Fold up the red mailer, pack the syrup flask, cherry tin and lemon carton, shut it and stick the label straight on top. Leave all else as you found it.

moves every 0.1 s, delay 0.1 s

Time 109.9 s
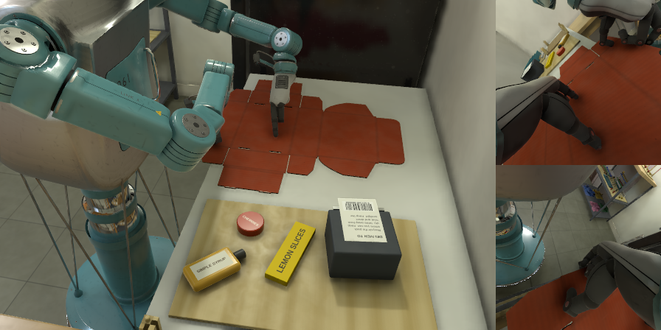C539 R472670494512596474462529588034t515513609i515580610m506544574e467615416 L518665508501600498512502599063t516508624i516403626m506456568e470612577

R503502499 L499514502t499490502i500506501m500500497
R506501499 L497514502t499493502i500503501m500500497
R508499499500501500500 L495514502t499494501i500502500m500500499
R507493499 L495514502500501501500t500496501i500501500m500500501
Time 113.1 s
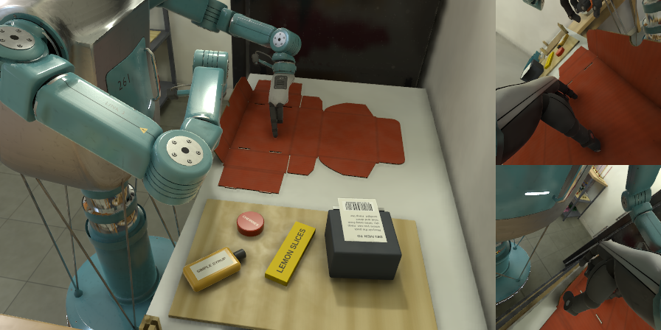C539 R473646474502600491489509599041t515509617i515586618m506544575e469605384 L517665508501600499513501599066t514509624i514401625m506456572e469612577

R491502473506503501500
R495502485503501501500
hold
hold
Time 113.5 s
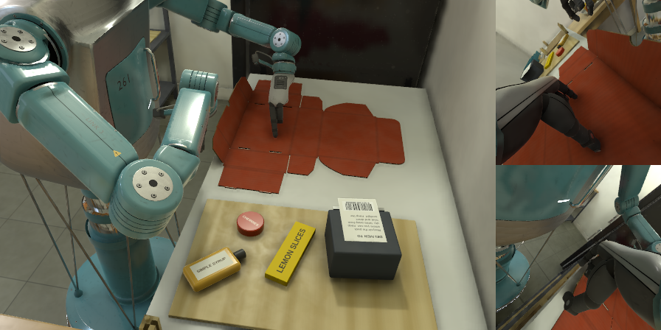C539 R468647462500600501493499600041t515509617i515586618m506544575e459607368 L517665508501600498513501599066t514509624i514401625m506456572e469612577

hold
R502500500
hold
R503505500
R506514499500499500500
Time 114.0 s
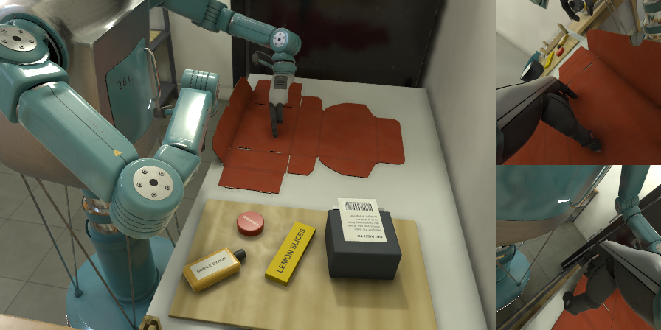C539 R468647462500600500493500600041t515509617i515586618m506544575e459607368 L517665508501600499513501599066t514509624i514401625m506456572e469612577

R508522498
R506526499500498500500
R504527500500498500500
R504525500500498500500
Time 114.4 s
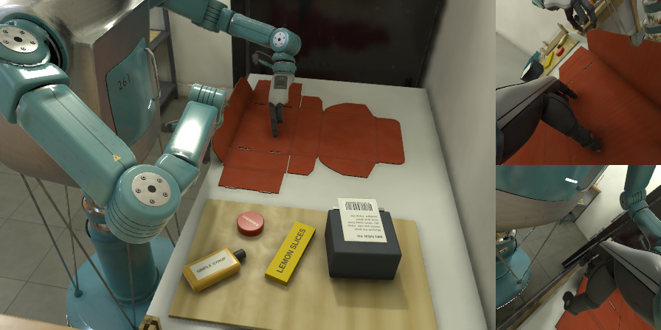C539 R470655461500600500491500600041t515509617i515586618m506544575e457610369 L517665508501600499513501599066t514509624i514401625m506456572e469612577

R508517499500501500500
R515506496500506500500
R524504493499510500500
R527502492498510501500 L498513502
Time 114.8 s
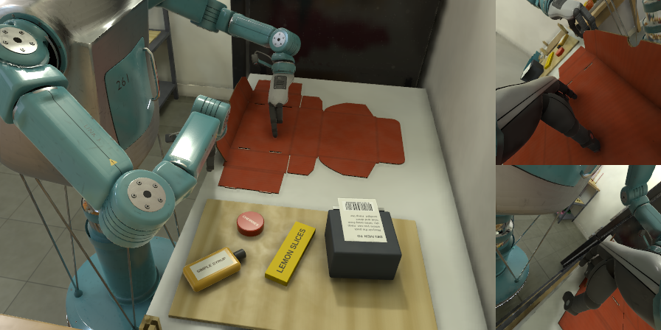C539 R474661460501600501495499600041t515509617i515586618m506543575e455612368 L517665508501600498513501599066t513509624i513401625m506456572e469612577

R526495496499510501500m500500499
R527492502500511501500
R526492509500511500500
R523492516499509500500
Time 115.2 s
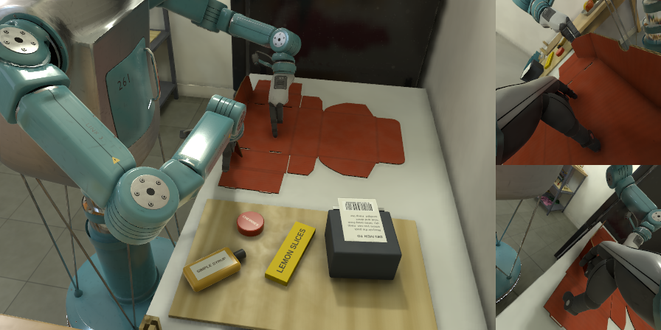C539 R484660459500600501508499600041t515509617i515586618m506543574e456611369 L517665508501600498513501599066t514509624i514401625m506456572e469612577

R517491522500507500500
R511492527500506500500
R506494529
R502496530500499500500
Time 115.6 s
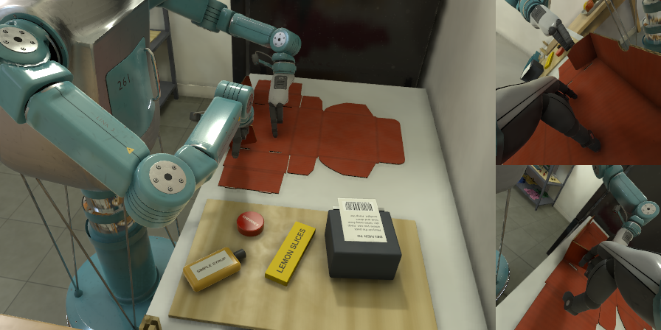C539 R491656469500600500520500598041t515509617i515585618m506543574e462611377 L517665508501600498513501599066t514509624i514401625m506456572e469612577

R497500529500495500500
R494505528500492500500e509499523
R492508524500491500500i500500501
R492508519500491500500
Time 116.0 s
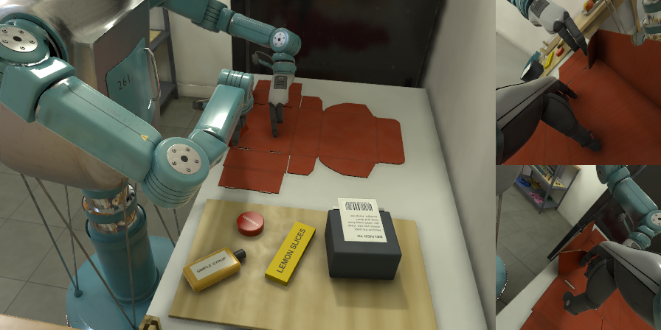C539 R490656481500600500512500599041t515509617i515585618m506543574e467611388 L517665508501600499513501599066t514509624i514400625m506456572e469612577

R491509514500493500500
R491509510i500501500
R493507506
hold
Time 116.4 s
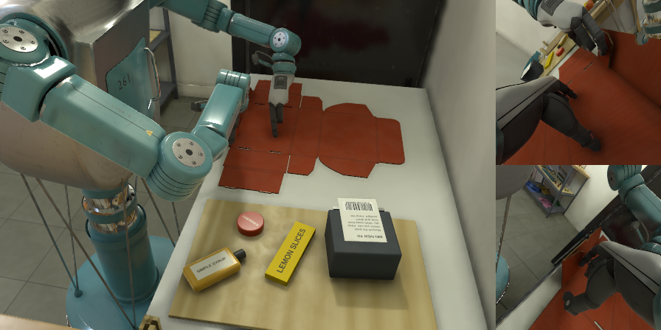C539 R486659487500600500504500600040t515509617i515584619m506543574e467612394 L517665508501600499513501599066t514509624i514400625m506456572e469612577

R504496498t500505493i500496492
R512485491500502500500t501510489i501491489
R519475483500503500500t501506500i501494500
R523468477500504500500t501513498i502488498m500500497
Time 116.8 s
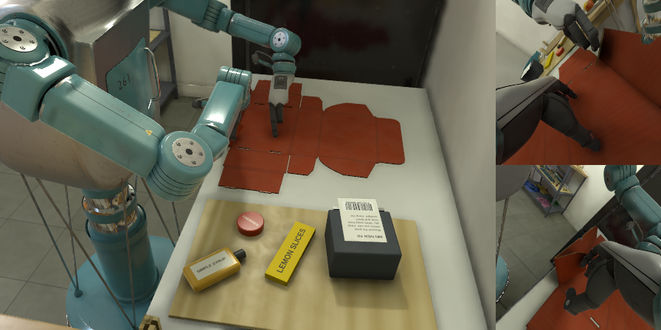C539 R488655484500600500506500600030t515516610i516577610m506543574e468611393 L517665508501600499513501599066t514509624i514400625m506456572e469612577

R528467473501505500500t501518495i503483494
R532471470501505500500t501520491i503481489m500500497
R538484470503505500500t500493496i499508497m500500503
R543500472505505500500m500500502
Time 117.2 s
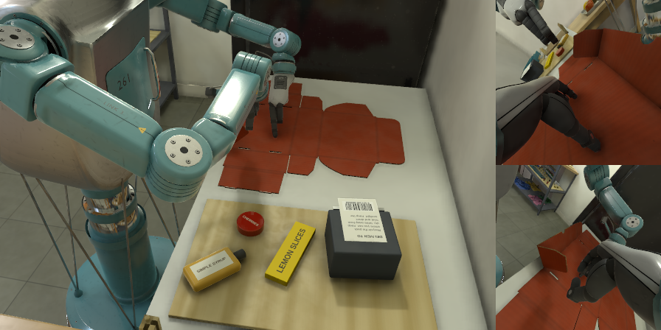C539 R500642472501600502512498599003t517534606i519560605m506543571e469604384 L517665508501600499513501599066t514509624i514400625m506456572e469612577

R546512474506505499500m500500502
R546518475507504499500m500500501
R539525479506503499500
R529534486503503499500
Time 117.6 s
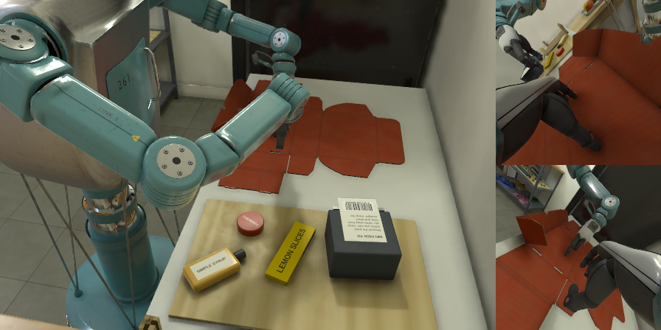C539 R519647461502599512519488597026t516519606i516575607m506543574e467605381 L517665508501600499513501599066t514509624i514400625m506456572e469612577

R519538493501502499500
R512536496
R506526499
R503512500
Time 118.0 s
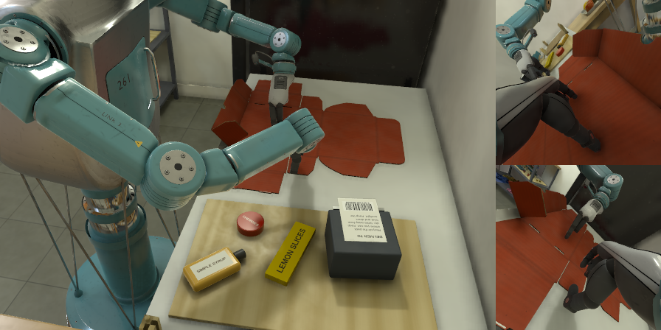C539 R526662458503599514521486597026t516518606i516575607m506543574e466611386 L517665508501600499513501599066t514509624i514400625m506456572e469612577

Re501498499
R501501500500500500500
hold
hold
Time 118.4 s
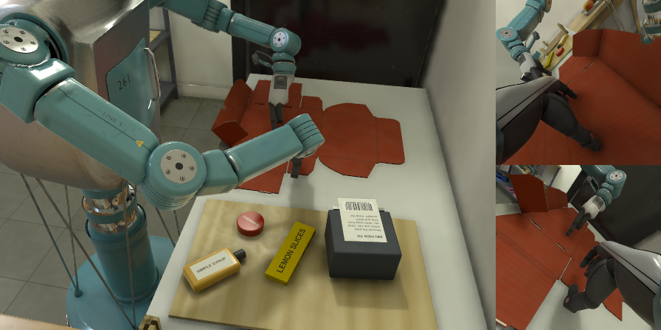C539 R526663458503599514521486597026t516518606i516575607m506543574e466612387 L517665508501600499513501599066t514509624i514400625m506456572e469612577

R501507501
R501513502
R501514502
R502511502
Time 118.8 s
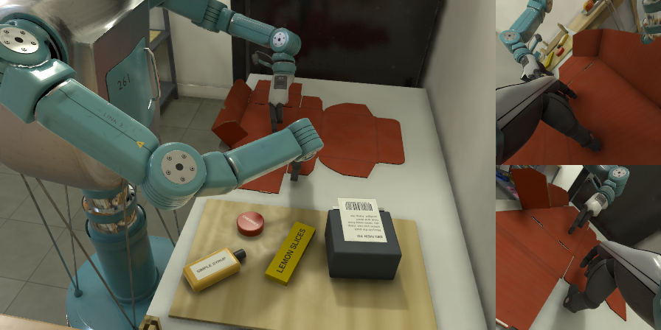C539 R526667459503599514521486597026t516518606i516575607m506543574e465613388 L517665508501600499513501599066t514509624i514400625m506456572e469612577

R502507506
R503503510
R503501511t501500500
R503500510
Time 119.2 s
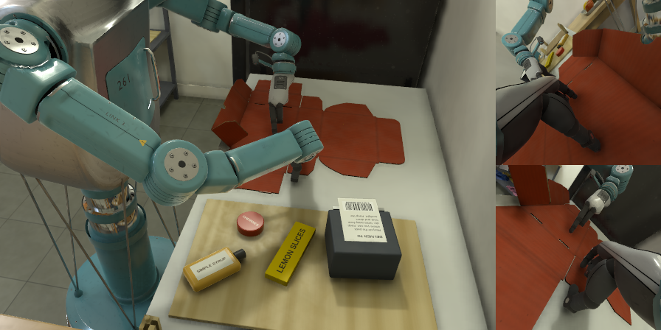C539 R527669461503599514521486597027t516518606i516575607m506543574e466613391 L517665508501600499513501599066t513509624i514400625m506456572e469612577

R502497509
R501492509
R501485510502499500500t500504499
R502480511503500500500t500505498
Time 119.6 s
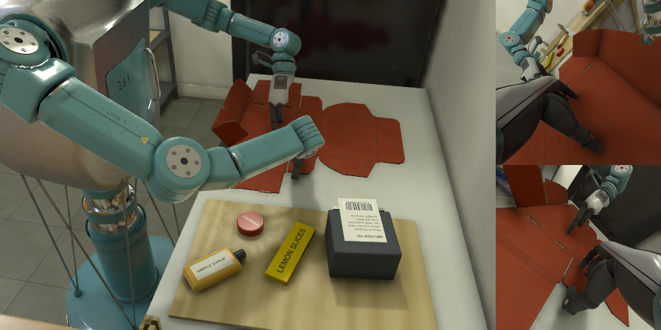C539 R528667462503599513521486597030t517515608i516575607m506543574e467613392 L517665508501600498513502599067t514510624i514401625m506456572e469612577

R504477515503502499500t500506498
R506476521503504499500t499507497
R508480528503505500500t499507497 Lt500494502i501501501
R510486533504505500500t500507497e509492518 L498513501t499488503i501505502
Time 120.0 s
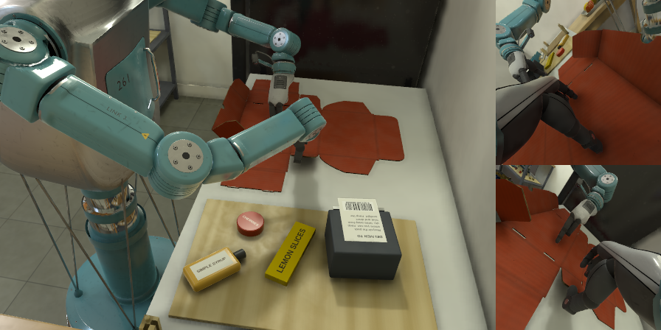C539 R530656467505599516525483595028t517517607i516575607m506543574e468610392 L517665508501600498512502599069t516512623i514401625m506456572e469612578

R511495537504506500500 Lt499481504i502511502m500500497
R512507538503506499500 Lt499477504i502515502
R512517533502506499500t499499501 Lt500471504i502520502m500500497
R510520529503506499500t499496502e502501527 Lt501464504i503526502m500500497
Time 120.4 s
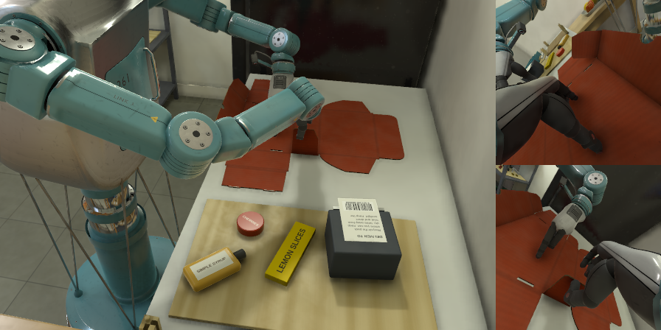C539 R534654482507598520532479592021t517524604i516575607m506543574e472607401 L517665508501600498512502599065t516511623i514406627m506456570e469612578

R506517524503504499500t498497502e502497522 Lt500468503i502522501m500500497
R505519518503501499500t498497502e500499521 Lt500479502i501510500m500500497
R504520512502500499500t498497502e498502518 Lt500488501i501498500m500500497
R504514507e498502512 Lt500494501i500493500m500500497
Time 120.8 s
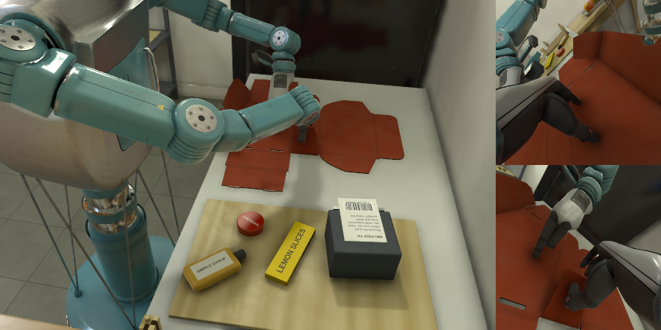C539 R536661491509597523536475590024t516520606i516575607m506543574e472607412 L517664508501600498513501599045t515498626i515421629m506456566e469612577

R502494501t500498501e503495496 Lt500498500i500490499m500500497
R500473496499500501500 Lt500501500i500488499m500499498
R498460490497500501500 Lt500503499i500487498
R494459487497499502500 Lt500505499i500486498m500500501
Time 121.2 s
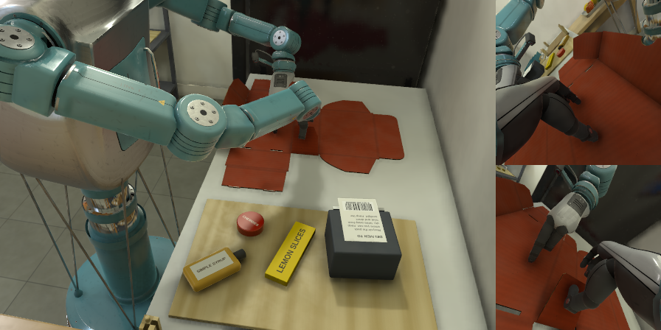C539 R536655491509597522536476590026t515518607i516575607m506543574e474604411 L517664508501600498513502599049t515498626i515413628m506455563e469612578

R484470478497497502500t501500500 Lt500504499i500493498m500501503
R474483468497494502500 Li500492498m500501504
R468494461496493501500e491495450 Lt500505499i500492498m500500504
R465500460497492502500e487496451 Lt500505499m500500504
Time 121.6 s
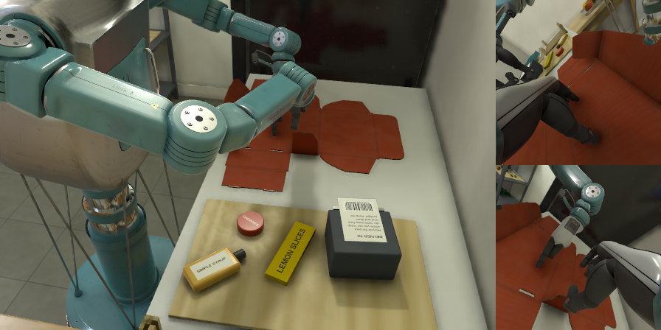C539 R527644479507598518532481593027t516518607i516575607m506543574e475598395 L517664507501600500513500599052t515500626i515410628m506456566e470612577

R464505460497492502500 Lt500506499i500491498m500500503
R465509461497493502500 Lm500500503
R466516465498495502500
R467523468499497501500 Lm500500502
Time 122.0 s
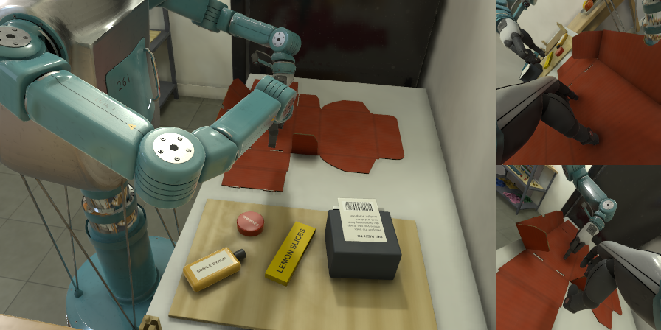C539 R513645464504599515523485596027t516518607i516575607m506543574e468597375 L517665507501600500513500599055t515501625i515405627m506456570e470612577

R469528471 Li501496499
R470529474
R474527478 Lm500500501
R479523482
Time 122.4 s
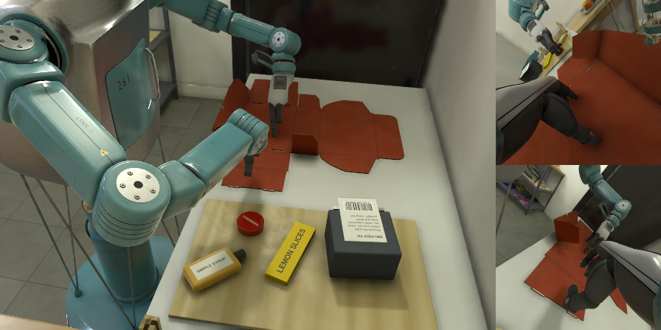C539 R497657449504599514521485597027t516518607i516575607m506543574e456602361 L517665507501600500513500599056t515501625i515404627m506456572e470612577

R489514490
Li500496499
hold
hold
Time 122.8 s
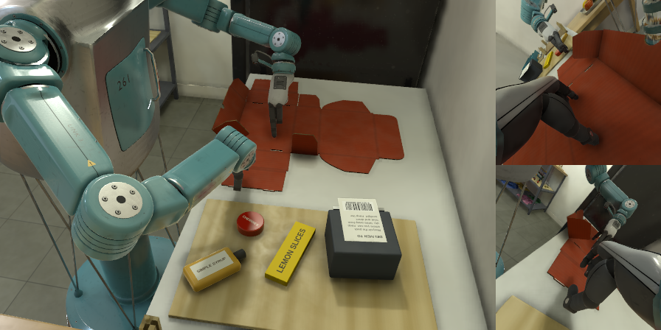C539 R493662446504599514521485597027t516518607i516575607m506543574e450604357 L517665507501600500513500599057t515502625i515403626m506456572e470612577

hold
hold
R503501502
hold
hold
